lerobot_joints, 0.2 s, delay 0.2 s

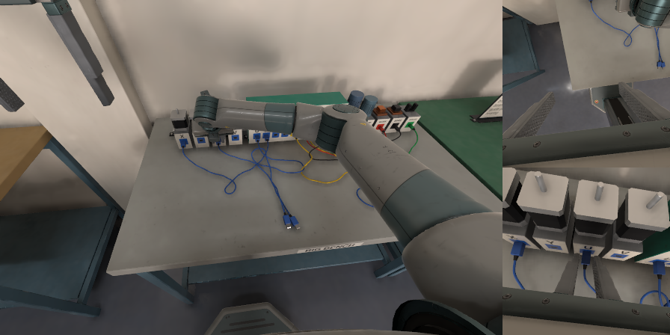R joints 77 8 -86 83 -135 82 77, 751 52 61, 54 0 -84, -1 -100 0, 27. L joints 141 48 -107 113 129 -98 62, 456 258 422, 0 0 -100, 0 -100 0, 128. Torso joints 728. Base. Camera 134 -7 590, 65 -8 -75, -12 -99 0
{"right_j1.pos": 77.0, "right_j2.pos": 7.8, "right_j3.pos": -86.4, "right_j4.pos": 83.0, "right_j5.pos": -134.9, "right_j6.pos": 82.1, "right_j7.pos": 77.4, "right_grip.pos": 21, "left_j1.pos": 140.6, "left_j2.pos": 48.1, "left_j3.pos": -106.8, "left_j4.pos": 112.6, "left_j5.pos": 128.6, "left_j6.pos": -97.9, "left_j7.pos": 62.3, "left_grip.pos": 100, "t1.pos": 727.6, "forward.pos": 0.0, "left.pos": 0.0, "turn_left.pos": 0.0}

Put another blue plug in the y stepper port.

{"right_j1.pos": 79.0, "right_j2.pos": 18.9, "right_j3.pos": -84.9, "right_j4.pos": 100.1, "right_j5.pos": -126.2, "right_j6.pos": 77.8, "right_j7.pos": 60.6, "right_grip.pos": 21, "left_j1.pos": 140.6, "left_j2.pos": 47.9, "left_j3.pos": -106.8, "left_j4.pos": 112.6, "left_j5.pos": 128.6, "left_j6.pos": -97.9, "left_j7.pos": 62.3, "left_grip.pos": 100, "t1.pos": 727.5, "forward.pos": 0.1, "left.pos": 0.0, "turn_left.pos": 0.0}
